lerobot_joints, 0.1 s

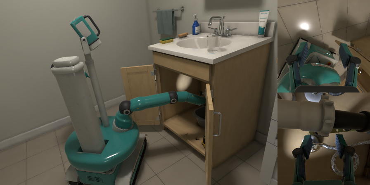R joints 68 62 39 -58 -60 -59, 495 -840 500, 90 -36 25, -15 29 95, 50. L joints 12 4 102 -3 61 21, 445 305 554, 21 -24 -95, 53 -79 32, 65. Torso joints 10. Camera -986 -673 1185, 85 30 -43, 26 -96 -14
{"right_j1.pos": 67.8, "right_j2.pos": 61.7, "right_j3.pos": 38.7, "right_j4.pos": -57.9, "right_j5.pos": -59.9, "right_j6.pos": -58.7, "right_grip.pos": 53, "left_j1.pos": 11.9, "left_j2.pos": 3.9, "left_j3.pos": 101.8, "left_j4.pos": -3.2, "left_j5.pos": 61.1, "left_j6.pos": 21.3, "left_grip.pos": 68, "t1.pos": 9.5}

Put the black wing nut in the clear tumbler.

{"right_j1.pos": 67.5, "right_j2.pos": 62.1, "right_j3.pos": 38.0, "right_j4.pos": -57.8, "right_j5.pos": -59.6, "right_j6.pos": -58.4, "right_grip.pos": 53, "left_j1.pos": 11.9, "left_j2.pos": 3.9, "left_j3.pos": 101.8, "left_j4.pos": -3.2, "left_j5.pos": 61.1, "left_j6.pos": 21.3, "left_grip.pos": 68, "t1.pos": 9.5}
